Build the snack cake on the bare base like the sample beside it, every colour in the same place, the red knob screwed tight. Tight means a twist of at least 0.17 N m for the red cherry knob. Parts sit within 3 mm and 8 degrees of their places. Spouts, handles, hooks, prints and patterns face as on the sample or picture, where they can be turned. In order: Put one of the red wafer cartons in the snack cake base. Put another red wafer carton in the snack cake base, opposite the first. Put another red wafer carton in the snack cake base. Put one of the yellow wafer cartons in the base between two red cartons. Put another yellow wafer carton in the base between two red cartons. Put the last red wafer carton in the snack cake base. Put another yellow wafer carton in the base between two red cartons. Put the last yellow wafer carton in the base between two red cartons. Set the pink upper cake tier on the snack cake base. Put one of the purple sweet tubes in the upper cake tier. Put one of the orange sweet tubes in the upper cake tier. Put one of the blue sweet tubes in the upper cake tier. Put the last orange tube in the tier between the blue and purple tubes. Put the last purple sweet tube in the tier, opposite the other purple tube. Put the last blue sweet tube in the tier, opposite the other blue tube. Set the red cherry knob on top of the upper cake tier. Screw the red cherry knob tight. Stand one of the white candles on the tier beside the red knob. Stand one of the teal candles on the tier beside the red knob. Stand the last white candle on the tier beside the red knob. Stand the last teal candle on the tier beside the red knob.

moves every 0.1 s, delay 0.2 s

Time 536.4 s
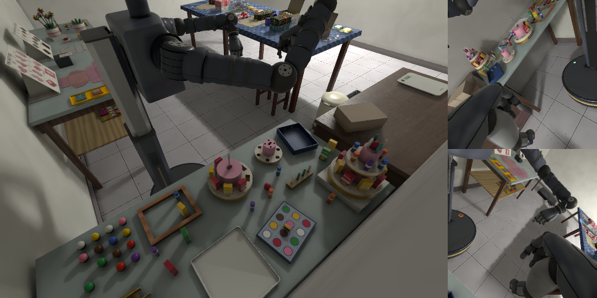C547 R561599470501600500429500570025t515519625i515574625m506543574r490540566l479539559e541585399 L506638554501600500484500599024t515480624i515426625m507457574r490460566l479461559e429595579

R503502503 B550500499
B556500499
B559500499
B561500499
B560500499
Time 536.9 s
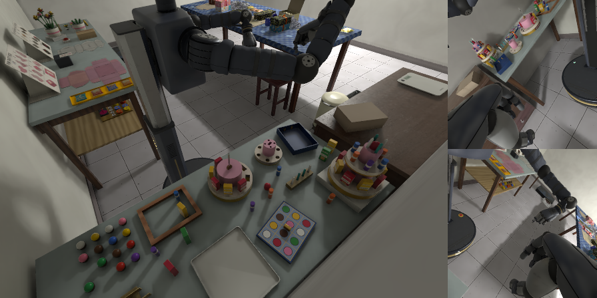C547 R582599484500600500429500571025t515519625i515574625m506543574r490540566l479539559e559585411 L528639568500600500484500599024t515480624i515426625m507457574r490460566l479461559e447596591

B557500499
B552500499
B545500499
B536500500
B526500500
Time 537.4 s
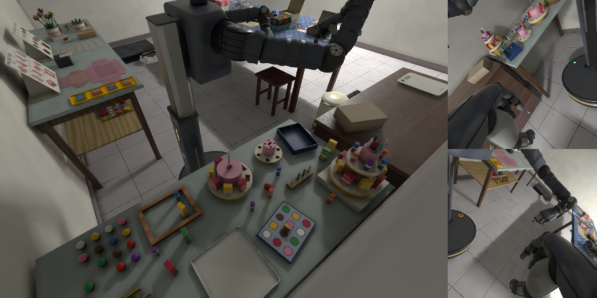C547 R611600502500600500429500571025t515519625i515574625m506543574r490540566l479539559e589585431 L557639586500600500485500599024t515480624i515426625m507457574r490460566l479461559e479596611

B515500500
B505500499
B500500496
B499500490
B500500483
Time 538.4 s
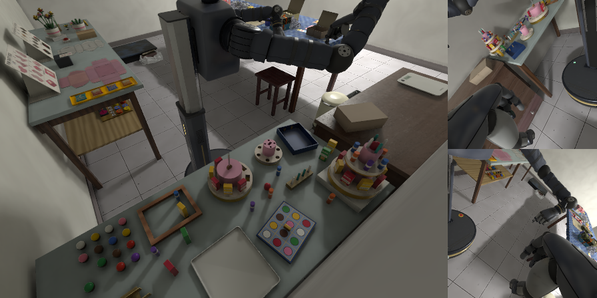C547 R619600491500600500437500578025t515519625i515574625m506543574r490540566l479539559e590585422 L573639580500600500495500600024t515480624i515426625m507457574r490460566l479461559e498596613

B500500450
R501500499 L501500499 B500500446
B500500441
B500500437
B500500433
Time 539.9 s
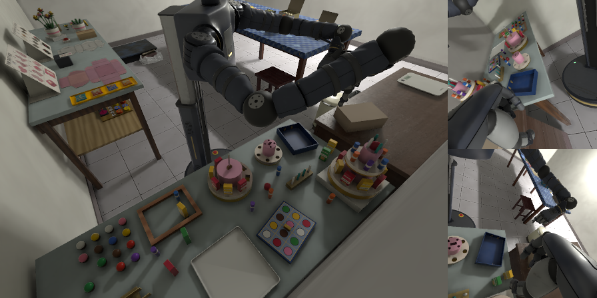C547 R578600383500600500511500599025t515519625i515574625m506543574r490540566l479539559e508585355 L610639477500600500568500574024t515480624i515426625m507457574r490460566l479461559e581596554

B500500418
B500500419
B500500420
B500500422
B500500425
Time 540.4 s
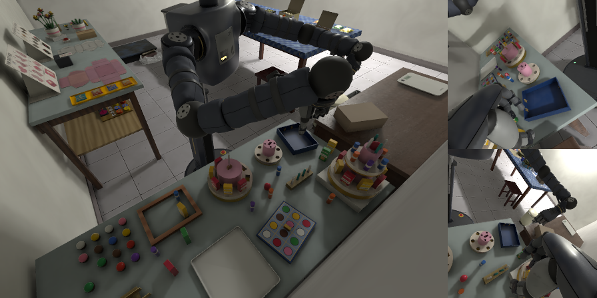C547 R544600356500600500539500592025t515519625i515574625m506543574r490540566l479539559e474585349 L602639438500600500586500551024t515480624i515426625m507457574r490460566l479461559e595596524

B500500428
B500500431
B500500435
B500500439
R501500501 B500500443
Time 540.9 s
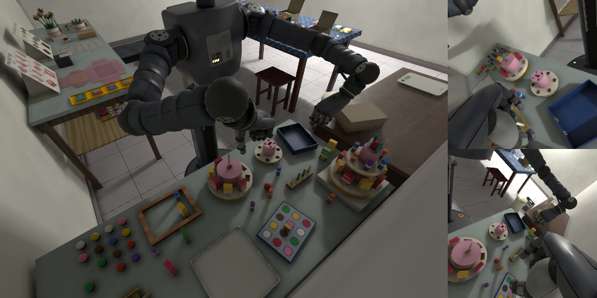C547 R501600340500600500565500576025t515519625i515574625m506543574r490540566l479539559e429585356 L581639400500600500597500523024t515480624i515426625m507457574r490460566l479461559e600596480

B500500448
B500500453
L501500501 B500500458
B500500463
B500500469
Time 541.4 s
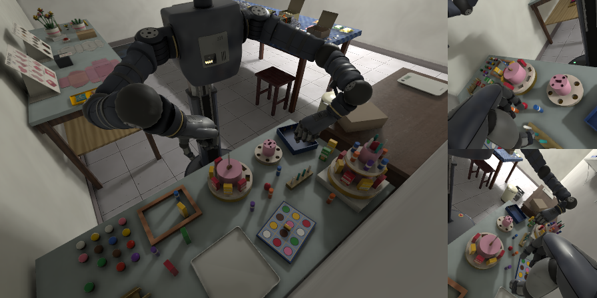C547 R472600336500600500579500562025t515519625i515574625m506543574r490540566l479539559e404585366 L562639380500600500600500503024t515480624i515426625m507457574r490460566l479461559e597596454

R501499500 B500500475
L501500501 B500500481
B500500486
R502500501 L501499501 B500500492
hold
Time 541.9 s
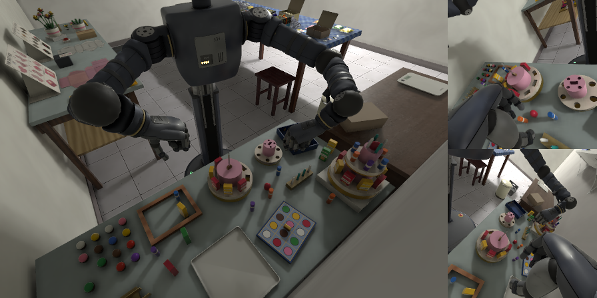C547 R460599337500600500584500555025t515519625i515574625m506543574r490540566l479539559e395585372 L553639373500600500600500495024t515480624i515426625m507457574r490460566l479461559e594596444

hold
R500500500
hold
hold
R498500494500502500500t500498500i500503500
R497500486500504500500
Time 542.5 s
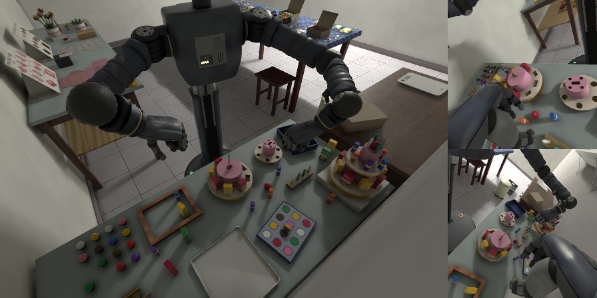C547 R459600337500600500584500554025t515519625i515574625m506543574r490540566l479539559e393585373 L552639372500600500600500494024t515480624i515426625m507457574r490460566l479461559e593596443

R495500473499507499500t500498500
R493500462498511499500
R492500458498514499500
R492500459498514500500
R493500465498513500500
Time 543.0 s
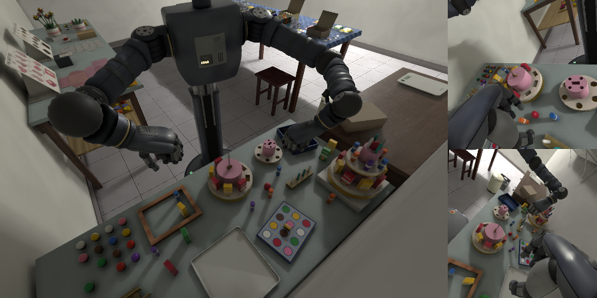C547 R456600323501600499591500542028t515517625i515577625m506543574r490540566l479539559e398581371 L552639372500600500600500494024t515480624i515426625m507457574r490460566l479461559e593596443

R494502471497512499500
R494509470497514500500
R493517467497516500500
R494526470497518500500
R495533474497519500500
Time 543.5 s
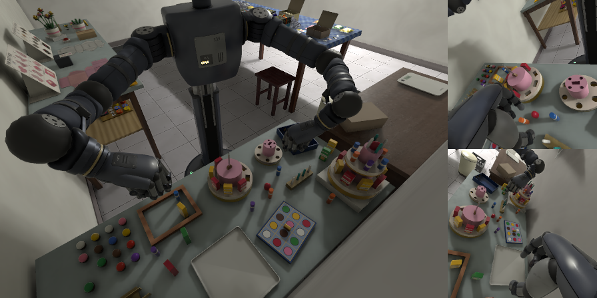C547 R451603304501600495599500516028t515517625i515577625m506543574r490540566l479539559e404578369 L552639372500600500600500494024t515480624i515426625m507457574r490460566l479461559e593596443

R496536480497519500500
R497538485497519500500e486521506
R498541488497519500500e483521509
R498542491497518500500
R499543493497518501500
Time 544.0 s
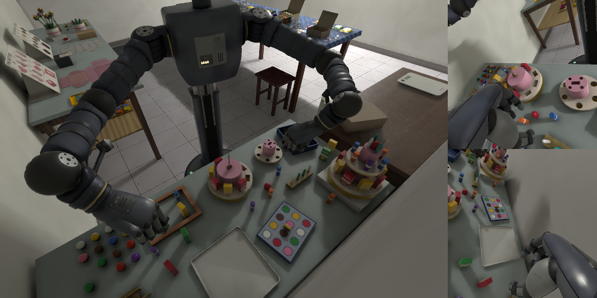C547 R449622292498600491598500480028t515517625i515577625m506543574r490540566l479539559e399588371 L552639372500600500600500494024t515480624i515426625m507457574r490460566l479461559e593596443

R500545494497518501500
R500548496497518501500
R500548497497517501500
R500545498497515501500
R501540500498512501500
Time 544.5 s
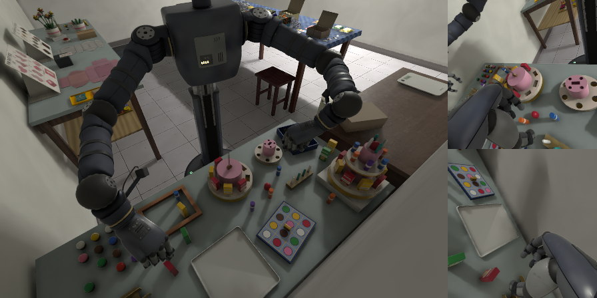C547 R448644288492599488587501451028t515517625i515577625m506543574r490540566l479539559e396598375 L552639372500600500600500494024t515480624i515426625m507457574r490460566l479461559e593596443

R501531500499508500500
R500521500499504500500
R499510500499502501500
hold
R500500500500500500500
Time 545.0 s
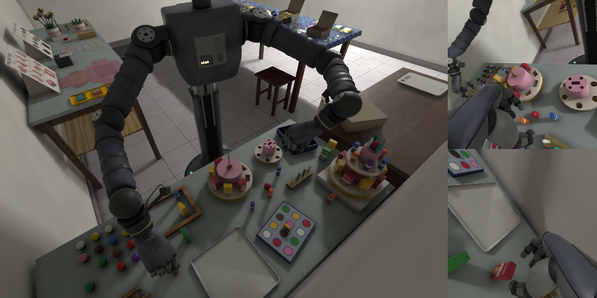C547 R448665288489598487576500434028t515517625i515577625m506543574r490540566l479539559e397606378 L552639372500600500600500494024t515480624i515426625m507457574r490460566l479461559e593596443

hold
hold
R500502500
R500505501
R500510501
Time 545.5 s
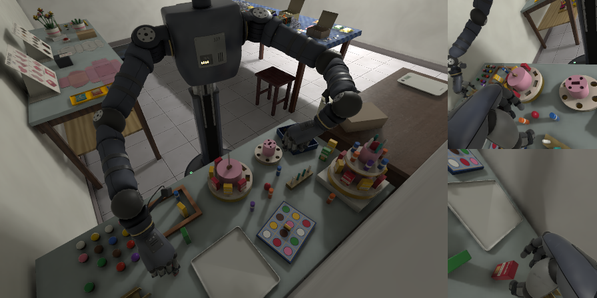C547 R448665288488598487575500434028t515517625i515577625m506543574r490540566l479539559e398607378 L552639372500600500600500494024t515480624i515426625m507457574r490460566l479461559e593596443

R500512500t500505500i500496500
R500511500t500506500i500495500
R500509500t500506500i500495500
R500506500t500505500i500495500
Rt500505500i500495500
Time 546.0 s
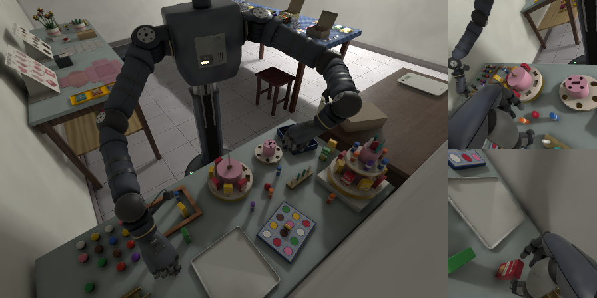C547 R448670288488598487575500434022t515521625i515573626m506543574r490540566l479539559e400609378 L552639372500600500600500494024t515480624i515426625m507457574r490460566l479461559e593596443

R500501500t500504500i500495500
Rt500501500i500498500
Rt500505499i500494499r500500499
Rt501510497i501490497m500500497r500500497l500500497
Rt501513496i501487496l501500497
Rm500500497r500500497
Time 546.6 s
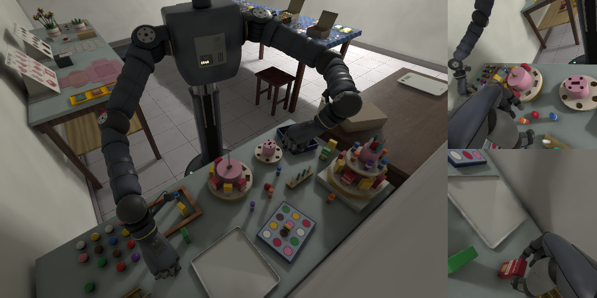C547 R448672288488598487575500434016t515526625i515569626m506543573r490540565l478539559e400609378 L552639372500600500600500494024t515480624i515426625m507457574r490460566l479461559e593596443

Rt501513497i502487497m500500497r500500497l501501498
Rm500500497l501500498
R500499501m500500497r500500497l500500498
R499499501m500500497r500500497l500500498
R499499500
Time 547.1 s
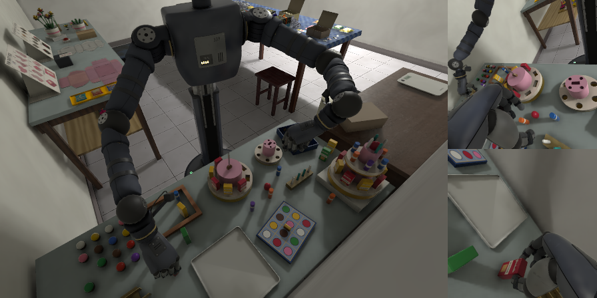C547 R448672288488598487575500434014t515526624i516568625m506543568r490540561l479540555e400609378 L552639372500600500600500494024t515480624i515426625m507457574r490460566l479461559e593596443

Rm500500497r500501498l500501498
hold
hold
R500493500m500501498r500501499l500501499e497494498 L501495504500501500500t500503500i500497500
R501484501 L503490510500502500500
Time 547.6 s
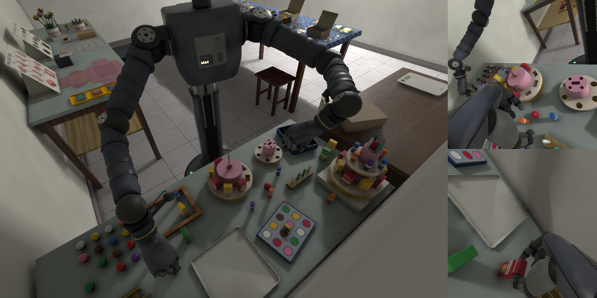C547 R448671288488598487575500434014t515526624i516568625m506543564r490541558l479541552e400609379 L552639372500600500600500494024t515480624i515426625m507457574r490460566l479461559e593596443

R504471502 L507488522499504500500
R509461503r499501499l500500499 L512488534498506500500
R520456505499501500500 L518490543498509501500
R531458507498502500500 L524494546498511501500
R539465510 L529496543498511501500
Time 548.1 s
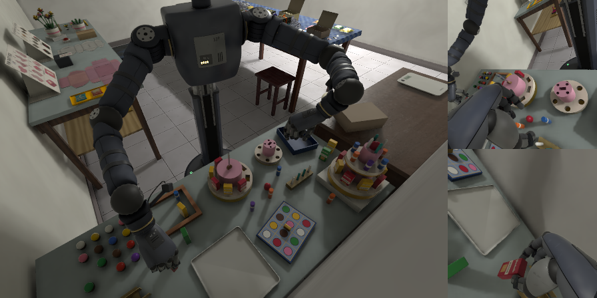C547 R452655289489598486575499434015t515526624i516568625m506544563r490542556l478542551e396603377 L558633386500600497599500484028t515483624i515423625m507456574r490460566l479461559e601594455

R544471513499501501500 L531498538498511501500
R546476516498502501500e519492492 L528499529498510501500
R547481518498502501500e521493493 L526500521499509501500
R547485522499502500500 L528501518499509500500
R546488526498502500500 L532504517499510500500e504492514
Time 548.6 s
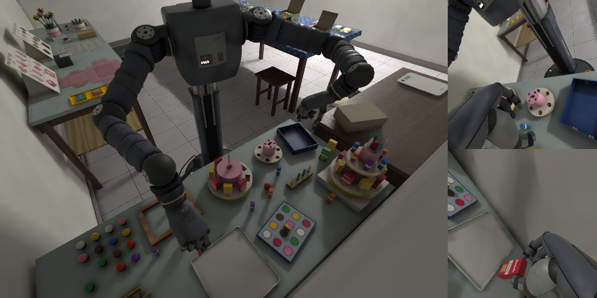C547 R477639296487598483573498431015t515526624i516568625m506544563r490542556l478541551e405598372 L574632404497600493594500465028t515483624i515423625m507456574r490460566l479461559e607591472

R544491530498502501500 L540508516498511501500
R542493533498502501500 L546513513497512501500
R536496534 L546521509498513501500
R529498534499501500500 L544527505498513501500
R522500532499501501500 L537535501498512501500
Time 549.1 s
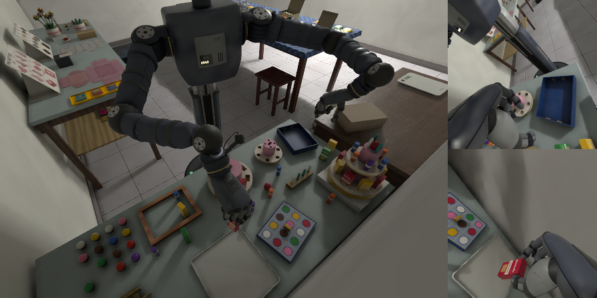C547 R499634310485597480570496429015t515526624i516568625m506544563r490542556l478541551e416599371 L594637411494599489585500448028t515483624i515423625m507456574r490460566l479461559e609589476

R518500532498501501500e510502501 L529541499498511501500
R516501537498502500500e509503501 L519543499499510500500
R515502544499502500500 L511540499499508500500
R512504550499502501500 L505531499499505500500
R508505553498502501500 L501520500
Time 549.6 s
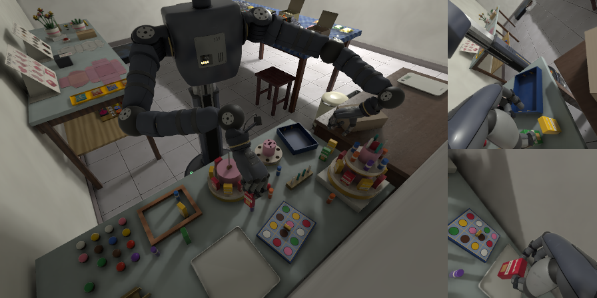C547 R512635332484596478568494427015t515526624i516568625m506544563r490542556l478541551e424602372 L611659411487598488572501430028t515483624i515423625m507456574r490460566l479461559e604597467

R504506554498502501500 L500509500
R499509554499502501500e509511506
R496511553499501501500
R493514551499501502500
R491519549499502501500 L499500500
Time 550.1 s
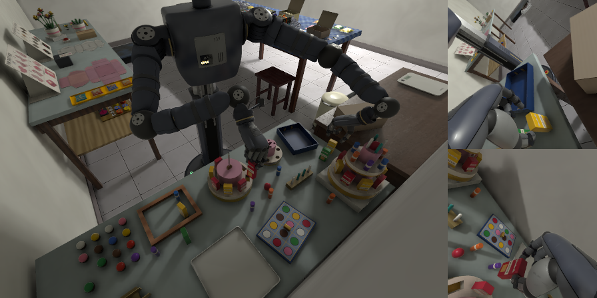C547 R514638359482595475565493425015t515526624i516568625m506544563r490542556l478541551e428608374 L611665411487598488570500429028t515483624i515423625m507456574r490460566l479461559e603599465

R490525546499502501500
R491531536e503519512
R493534524499501501500e499516510
R496529511e498512508
R499520503
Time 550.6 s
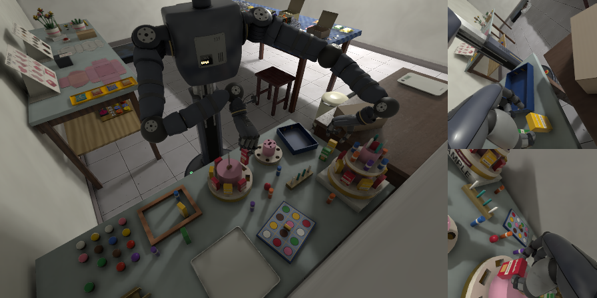C547 R510654383479594473563492423015t515526624i516568625m506544563r490542556l478541551e431620382 L611665411488598488570500429028t515483624i515423625m507456574r490460566l479461559e603599465

R500510500
hold
hold
hold
R499503500500501501500 L500503499500502500500
R499506501499501501500 L500507499
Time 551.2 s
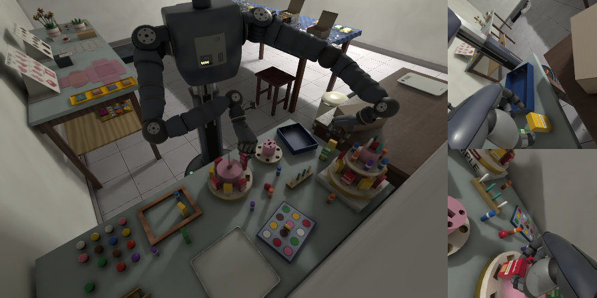C547 R510659384479594473563492423015t515526624i516568625m506544563r490542556l478541551e430622383 L611665411488598488570500429028t515483624i515423625m507456574r490460566l479461559e603599465

R500505501 L499511499500501500500
R500503500 L499513500t500496500i500504500
R500502501501500500500 L500511500t500495500
R500502502502500500500 L500508500t500495500i500505500
R499501499505500498500 L500505500t500496500i500504500
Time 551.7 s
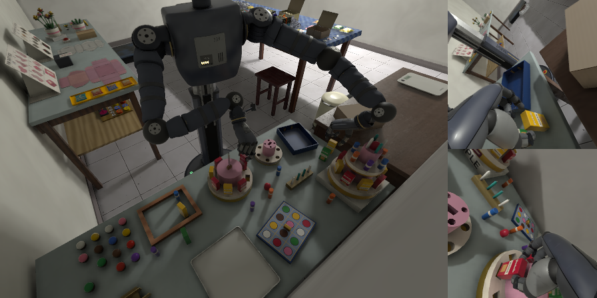C547 R509661385478594473563492422015t515526624i516568625m506544563r490542556l478541551e431623384 L611670410487598488569500428024t515480624i515426625m507457574r490460566l479461559e602601463

R497502496508500496500 L500503500t500497500i500504500
R496504493509500496500 Lt500497500i500504500
R497505493509500497500 L499500500t500497500i500504500
R498503496506500498500 Lt500499500i500504500
Lt500497499
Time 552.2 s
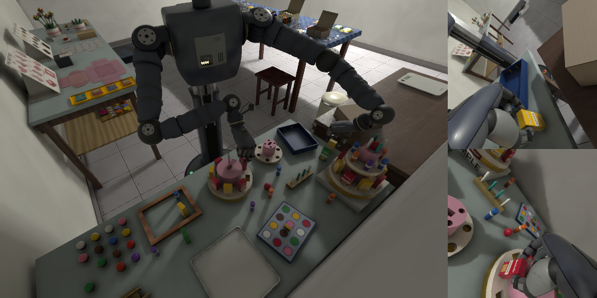C547 R509663383483598486562499422015t515527624i516568625m506544563r490542556l478541551e424624384 L611672410487598488569500428018t515476624i515430625m507457574r490460566l479461559e601602463

Lt500492498i501508498m500500497r500500498l500500498
Lt501487497i502511497r500500497
R500500500 L500499500i502511497m500500497l501500497
R500502499 L500494500t501487497i501512497m500500497r500500497
R500504499500501500500 L499486500m500500497r500500497l501499498e504491505
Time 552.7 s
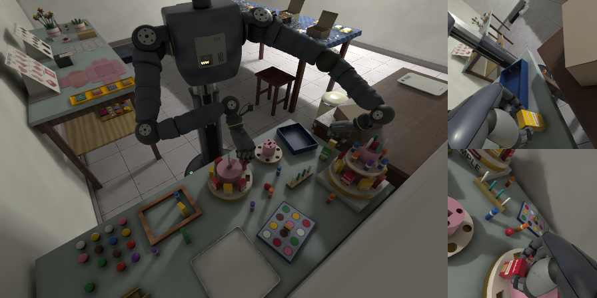C547 R508664383484598488562500422015t515527624i516568625m506544563r490542556l478541551e423624384 L611672410487598488569500428015t515475624i516433625m507456571r490460563l479461557e601602463

R499505499 L496474500499499500500m500500497r500500497l500500498
R500505500t502510498i501491498r500501500 L492464499499497500500m500500497r500500497l500500498
Rt500503499i500497499 L481460497499495500500
R500501501t500499500i500501500r500499500 L470462494499493501500m500500497r500499497l500499498
Rt499498500i500502500r500499500 L462468493499493501500
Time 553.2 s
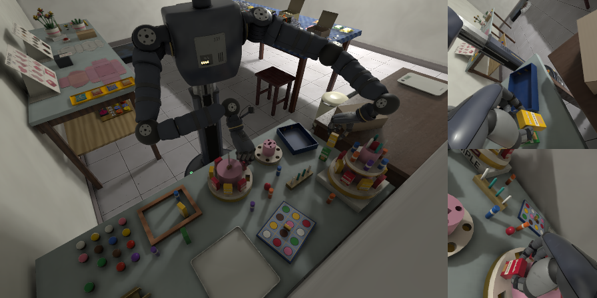C547 R509666382484598488562500421015t515526624i516568625m506544563r490543556l478541551e423624384 L607657410488598486572499431015t515474624i515433625m507456567r491460559l479461554e605596469

Rt500497500i501503500 L456475492498493501500m500500497l500499498e504494511
R500494500t500496500i500504500 L453482491498492501500e502497509
R499485500 L451487491498491501500m500499498r499499499l500499499e501500505
R498472499500499499500t500497500m500499505r500499502l500499501 L449491491498491501500e500501502
R496461496501499499500t500495500i500503500m500498507r500499506l501498505 L449493491498491501500
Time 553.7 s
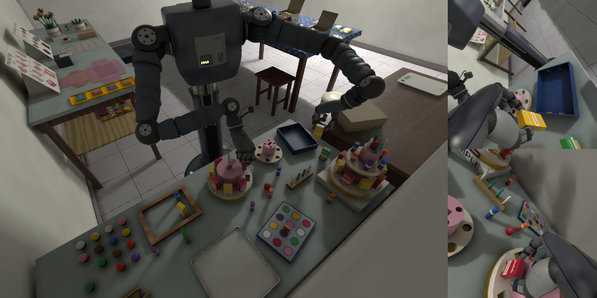C547 R508663383484598488562500421023t515521624i516573625m506544563r490542556l478541551e423624384 L582644406490598481582497442015t515474624i515433625m507456563r490459557l479459552e607594474

R490456490502499498500i500503500m500499508l501499504e491480486 L451495490498492501500r500498499
R482456484502498498500m500500506l500500504e480477485 L454498491497492501500
R473462477503498498500m500501504r500500502l500499504e467478488 L459499492498493501500
R466470472503498497500m500501503r500500502l501499504 L464500493498494501500
R462479469503497496500r500500502 L466500494498494501500
